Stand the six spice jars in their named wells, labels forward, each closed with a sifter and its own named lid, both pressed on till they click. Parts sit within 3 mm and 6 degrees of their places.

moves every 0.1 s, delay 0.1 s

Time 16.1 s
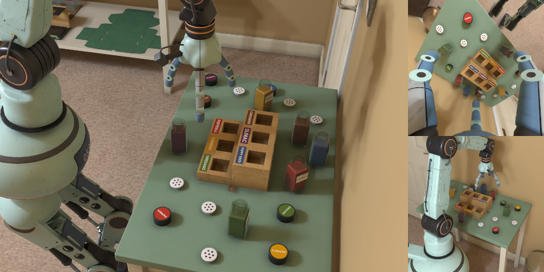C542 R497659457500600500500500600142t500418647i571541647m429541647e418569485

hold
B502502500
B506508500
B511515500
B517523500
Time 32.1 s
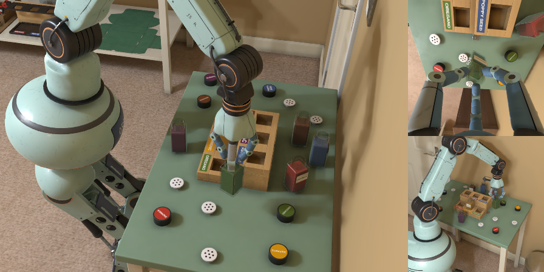C542 R515694445500600500589500454031t500477646i519511646m478513646e458582492

R495487527500449501500
R495491528500450501500
R495494528501450500500
R494499528501450500500
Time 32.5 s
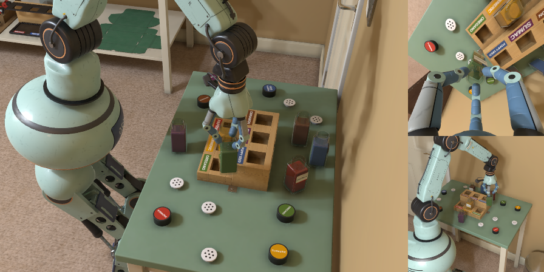C542 R513689457500600499596500529031t500477646i519511646m478513646e453577500

R494504528501451500500
R495511525501450500500
R497517520500452500500
R498520514500462500500
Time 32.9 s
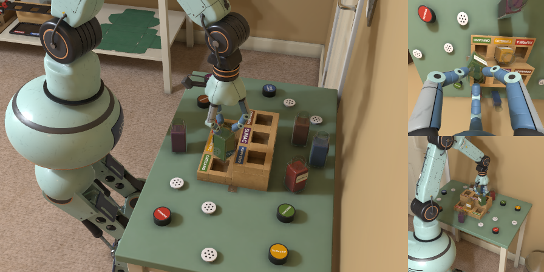C542 R511693468500600500550500587031t500477646i519511646m478513646e452575503

R498520508500473500500
R499513504500486500500
hold
hold
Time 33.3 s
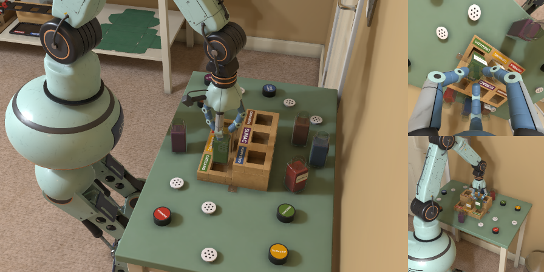C542 R510700471500600500517500598031t500477646i519511646m478513646e455577503

hold
hold
R499503499500501500500
R498507498500502500500i481490490m518487490
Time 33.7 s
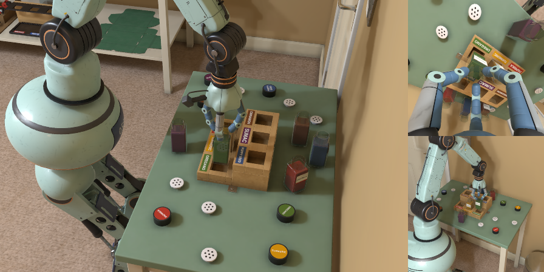C542 R510700471500600500518500598031t500477646i519511646m478513646e455577503

R498509499
R498509500500501500500
R499510500
R500511500
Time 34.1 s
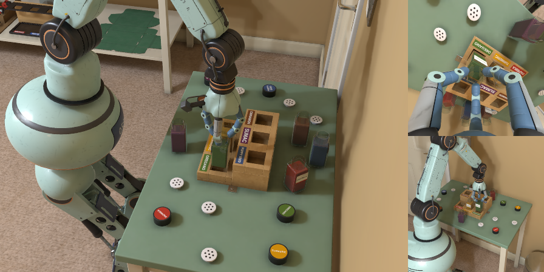C542 R509705471500600500520500598031t500477646i519511646m478512646e457578501

R501512500
R500513500
R500510500
R500506500
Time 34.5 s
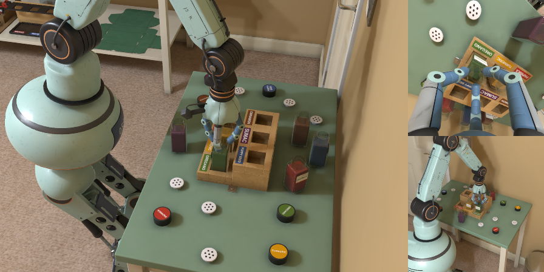C542 R510710471500600500520500598031t500477646i519511646m478512646e460581500

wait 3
R500500500t500512495i486491493m514491493
Rt500504498i495497498m505497498
Rt500499500i501501500m499500500
Rt500497500i503502500m497501500
Rt500495500i504502500m496502500
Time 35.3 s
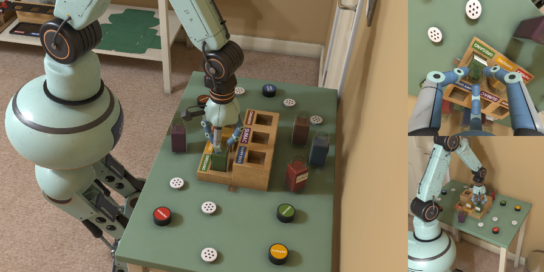C542 R509711471500600500520500598034t500475646i520512646m477513646e461581500

Rt500487500i513507500m489507500
Rt500489500i511506500m492505500
Rt500493500m495504500
Ri503502500m499501500
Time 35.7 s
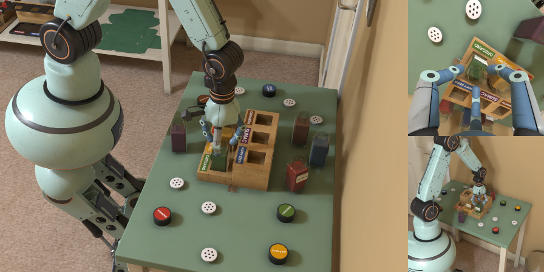C542 R509711471500600500520500598056t500464646i531518647m468518646e461581500

hold
R500498499
R502488499
R507478498500501500500
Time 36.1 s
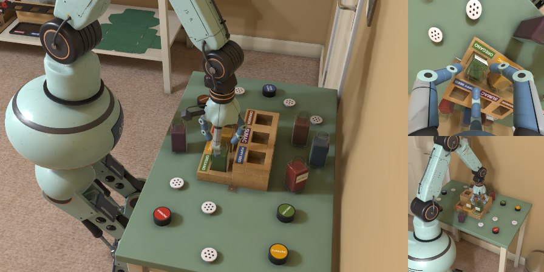C542 R510709471500600500520500598058t500463646i532519647m468519646e460580500

R521479495500503500500
R536485491501504500500
R547493487501505501500
R553497485500507500500
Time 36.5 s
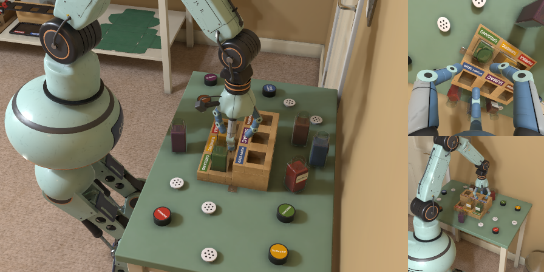C542 R524701467499600500526500597058t500463646i532519647m468519646e464583499

R555499485500507500500
R554499486500506499500
R553500486499506499500
R550501486499506499500
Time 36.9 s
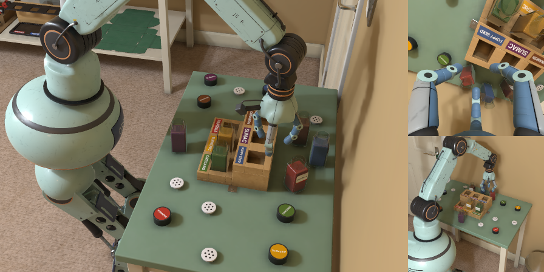C542 R547701461499600500535500594058t500463646i532519647m468519646e478597494

R539505490500505499500
R524508494500503499500
R511506497
hold
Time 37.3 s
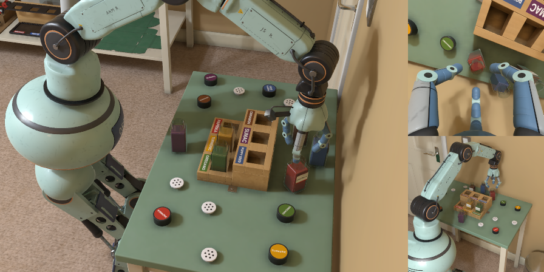C542 R559704458499600500540500592058t500463646i532519647m468519646e485608491

hold
hold
R500510501t500504500i496497500m504498500
R500519502
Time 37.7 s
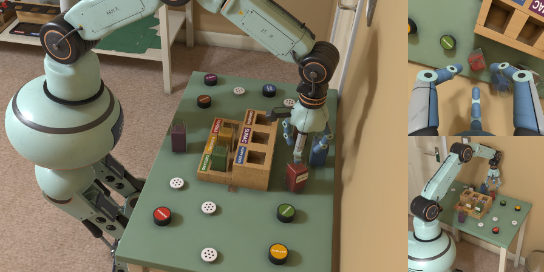C542 R559707458500600500540500592055t500465646i531518647m469518646e486608491

R500520502t500504500i496497500
R499516501t500504500i496498500m503498500
R499510501t500504500i496498500m503498500
R500504500t500504500i496498500m503498500
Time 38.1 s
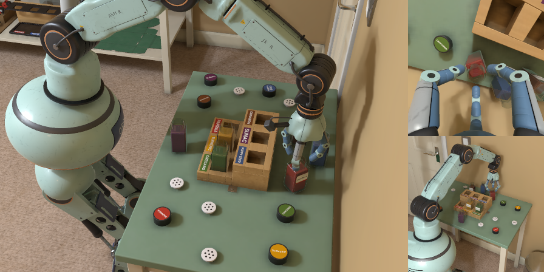C542 R559712459500600500540500592046t500469646i527515646m473516646e487611490

Rt500504500i496498500m503498500
Rt500504500i496498500m503498500
R500500500t500504500i496498500m503498500
Rt500504500i496498500m503498500
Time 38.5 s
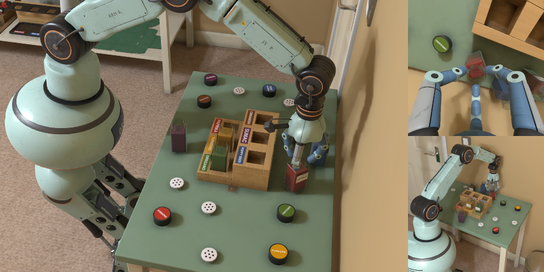C542 R559713459500600500540500592037t500474646i522513647m476514646e487611490

Rt500504500i498499500m503498500
Rt500499500i501500500m503498501
Rt500501500i498499499m500500501
Rt500507497i490494496m507496497
R500498500t500513495i484491493m513493493
R500493500500501500500i484491493m514492493
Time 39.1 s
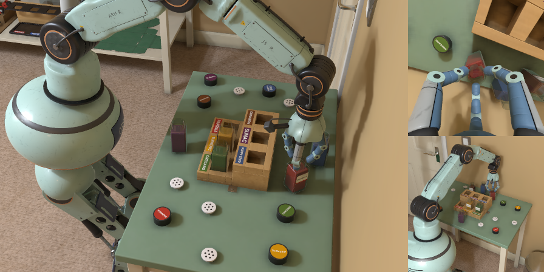C542 R559712459500600500540500592032t500477646i521512646m479512646e487611490

R498482503500503500500
R494472507500507500500i486491493
R490463512500519500500t500512495i485491492m514492493
R486460517500533500500t500513494i483490491m516491492
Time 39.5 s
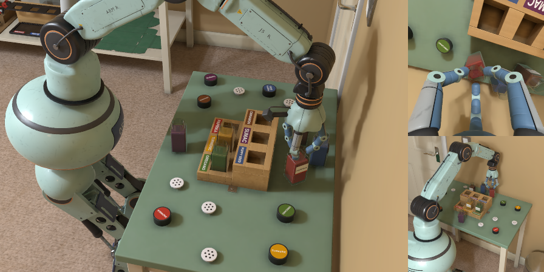C542 R556699462500600500559500581031t500477646i520512646m479512646e483603493

R482464522500542500500t500515494i481489490m518490491
R478470527500547501500t500516493i481488490m519490490
R475481532500548501500
R472490535500548500500
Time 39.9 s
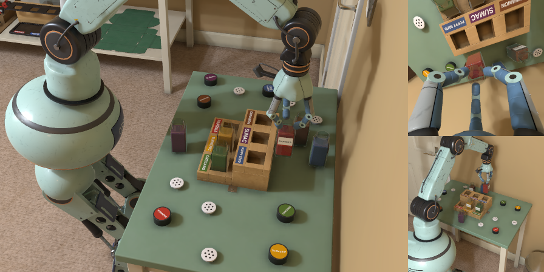C542 R547689473500600500595500532031t500477646i520512646m479512646e472589501

R470494537500549500500
R470495536501548501500
R470496536501549501500
R471496537501549501500
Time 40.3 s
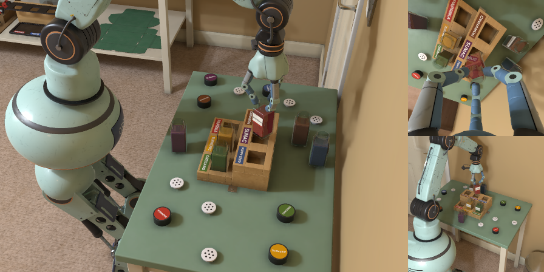C542 R534686489500600500592500460031t500477646i520512646m479512646e461579509

R471498537500548500500
R471504535500544500500
R474516531501532501500
R480526525501520501500
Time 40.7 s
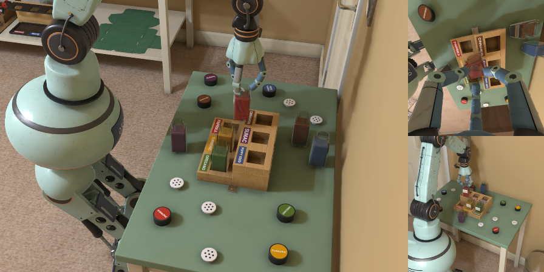C542 R522689504500600500551500414031t500477646i520512646m479512646e452574515

R488528516500509500500
R494524508
R497514503501500500500
hold
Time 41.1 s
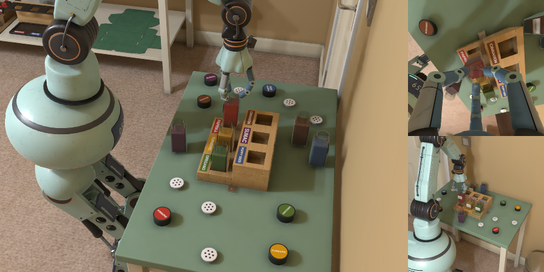C542 R518699509500600500543500410031t500477646i520512646m479512646e456576516

hold
Ri480489490m518488490
R500500500
R501503501
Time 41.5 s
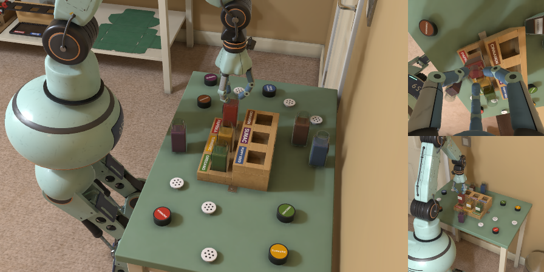C542 R518699509500600500543500410031t500477646i520512646m479511646e456576515

R501507503
R501509503
R501509501
R500510500
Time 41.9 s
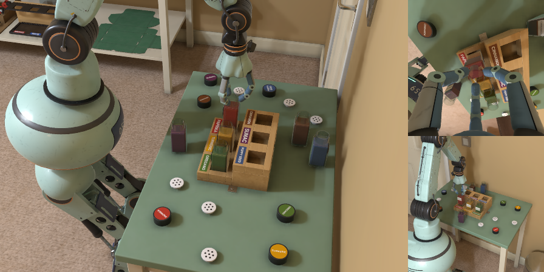C542 R519703510500600500543500410031t500477646i520512646m479511646e458577516

R500511500
R500512500
R500513500
R500510500i481488490m519490490
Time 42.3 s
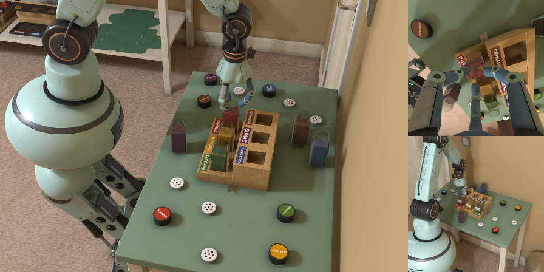C542 R519709510500600500543500410031t500477646i520512646m479511646e462579515

R500506500
hold
hold
R500500500t500512495i485491493m515492493
Rt500504499i495497498m505497498
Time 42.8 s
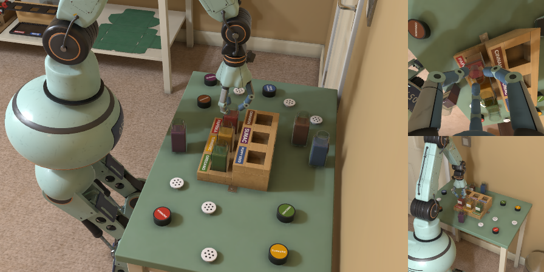C542 R519710510500600500543500410032t500477646i521512646m478512646e463580515

Rt500499500i501501500m499500500
Rt500497500i503502500m497501500
Rt500495500i504502500m496502500
Rt500487500i512506500m489507500
Ri510505500m489507500
Rt500492500i507504500m494504500
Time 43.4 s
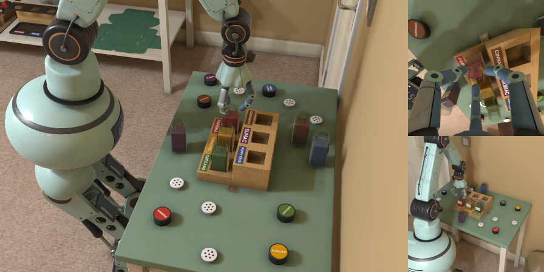C542 R519710510500600500543500410049t500467646i528516647m471516646e463580515

Rt500498500
hold
R500498500
R500486500
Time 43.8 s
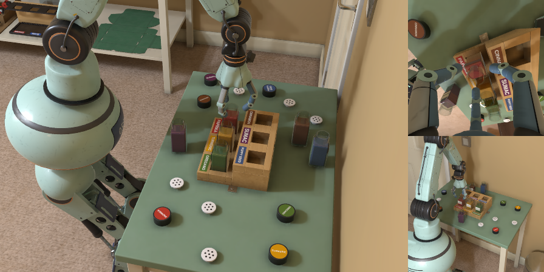C542 R519710510500600500543500410058t500463646i532518646m467519646e463580515

R503473500
R513472498
R527477497
R543488495
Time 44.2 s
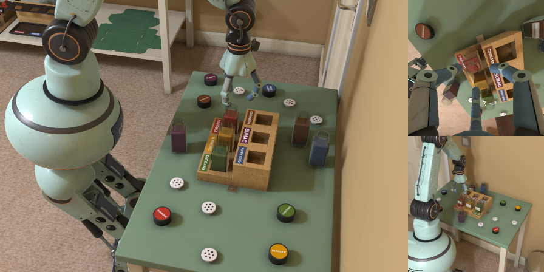C542 R525699509500600500543500410058t500463646i532519646m467519646e459578515

R556498493
R561503493
R561503493
R560503493
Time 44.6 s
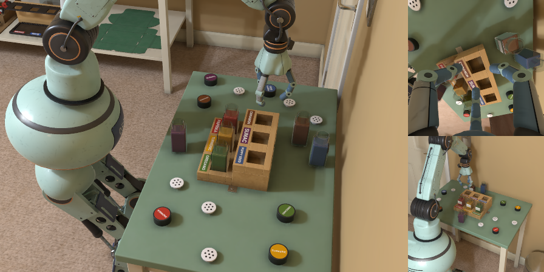C542 R550699506499600500543501410058t500463646i532519646m467519646e476591513

R556505493
R543510495
R526514497
R512509499
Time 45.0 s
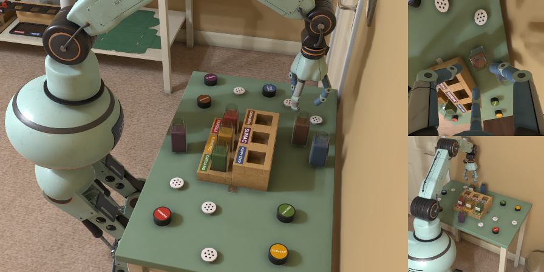C542 R569703504499600501543501410058t500463646i532519646m467519646e489606512

hold
hold
hold
R499511500t500505500i496498500m504498500
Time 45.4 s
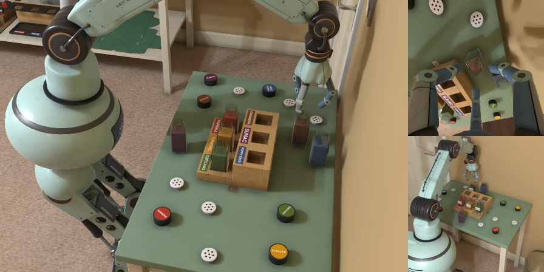C542 R570703504500600500543500410058t500463646i532519646m467519646e489606512

R498521499
R499521499t500505500i496498500
R499516500t500505500i496498500m504498500
R499510500t500505500i496498500
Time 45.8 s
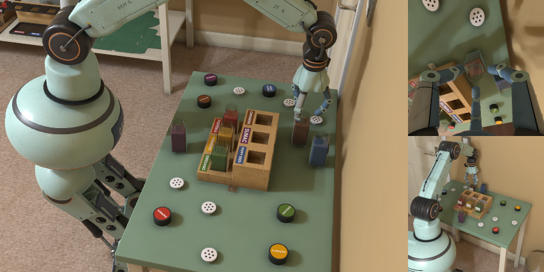C542 R569712504500600500543500410048t500469646i528516646m471517646e491609512

R500505500t500505500i496497500m504498500
Rt500505500i496497500m504498500
R500500500t500505500i496497500
Rt500505500i496498500m503498500
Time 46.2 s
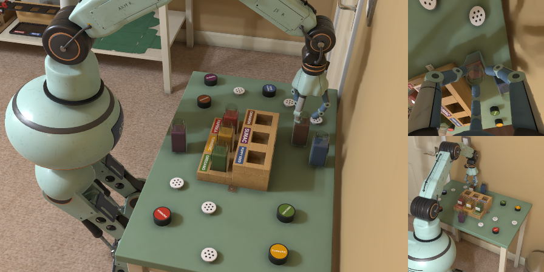C542 R569713504500600500543500410037t500475647i523513646m476514646e492610512

Rt500499500i496498500m503498500
Ri496498500m503498500
Rt500501500i499500500m500499500
Rt500509497i492496496m508496497
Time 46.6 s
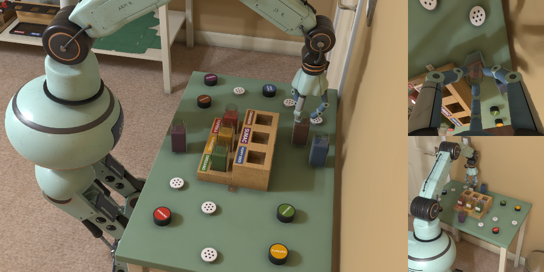C542 R569713504500600500543500410035t500474647i521511647m477513647e492610512

Rt500514495i486493493m514493494
R500497500t500513495i486492493m515492493
R499492500500501500500t500511496
R496480500
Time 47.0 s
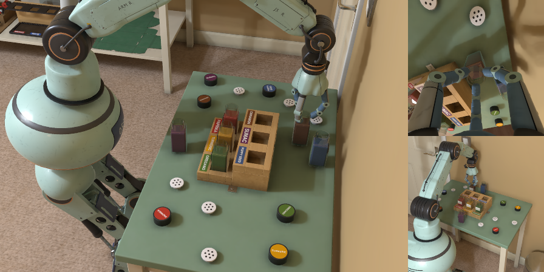C542 R569711504500600500543500410031t500478646i520511646m478513646e491609512

R492467500
R483453501t500512495i485492493m515491493
R472448501500501500500t500513495i483491492m517490492
R458458501500502501500t500515493i481490490m519489490
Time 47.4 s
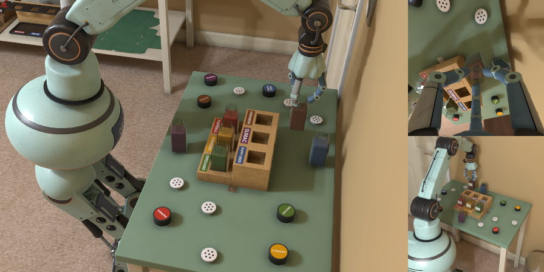C542 R562693504501600500542500409031t500478646i520511646m478513646e481596512

R449473501500502501500t500516493m520488490
R455490501i481489490
R467500500500501501500t500515493
R483503500
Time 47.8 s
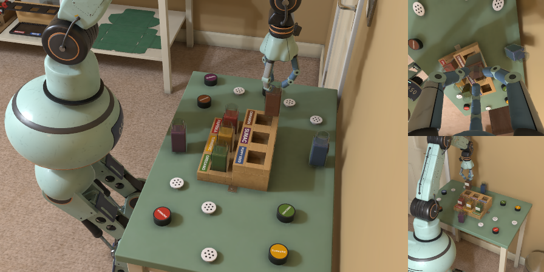C542 R543687504501600500540500409030t500478646i519511646m478513646e466582514

hold
R500500500
hold
R500500500
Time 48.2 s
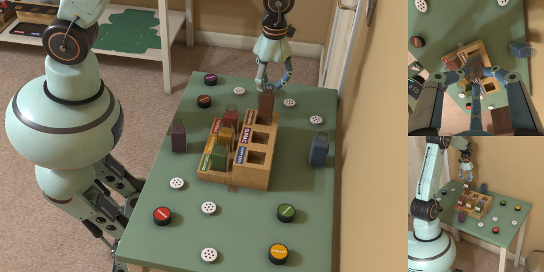C542 R542687504500600500540500408030t500478646i519511646m478513646e466582514

R499504500
R499508501i480490490m520489490
R499509501
R499510500
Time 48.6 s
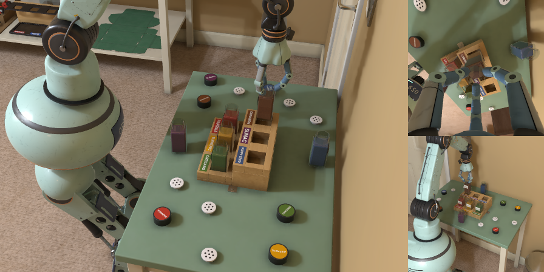C542 R541690505500600500540500408030t500478646i519512646m478513646e467583514

R499511500
R500511500
R500512500
R500513500
